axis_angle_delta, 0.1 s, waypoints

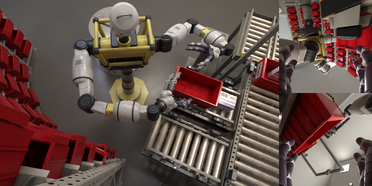R 453 415 1209, -59 77 -26, -73 -37 57, 202, tips 29 -117 235, 29 116 235, -29 117 235, -29 -117 235. L 127 608 1126, 11 -99 -4, 99 11 10, 202, tips 29 117 235, 29 -117 235, -29 -117 235, -29 117 235. Camera 913 10 2365, -36 6 -93, 10 99 3

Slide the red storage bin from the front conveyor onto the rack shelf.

right position: -0.7 0.4 -1.7; rotation: -0.81 -0.23 -0.54 0.2; thumb: 0.0 0.0 0.0; index: 0.0 0.0 0.0; middle: 0.0 0.0 0.0; ring: 0.0 0.0 0.0
left position: 0.7 -0.2 -1.7; rotation: 0.65 -0.03 -0.76 0.3; index: 0.0 0.0 0.0; middle: 0.0 0.0 0.0
